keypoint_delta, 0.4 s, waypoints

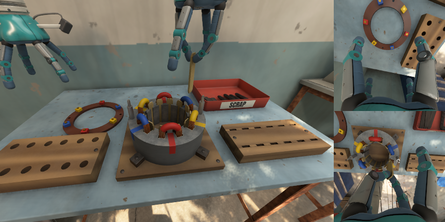R 54 54 267, 1 100 0, 82 -1 -57, 0, tips 0 -6 122, 75 0 122, 0 6 123, -78 0 121. L -323 111 324, 0 100 -1, 92 0 -39, 126, tips 0 73 123, 73 0 123, 0 -72 123, -73 0 123. Base. Head 0 36. Camera 1127, 0 58 81, 100 0 0

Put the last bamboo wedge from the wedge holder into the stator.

R400505497496500493502500508t500516489i500500500m500477484r500500500 L500500500t500499501i500500500m500500500r500500500 B500500500
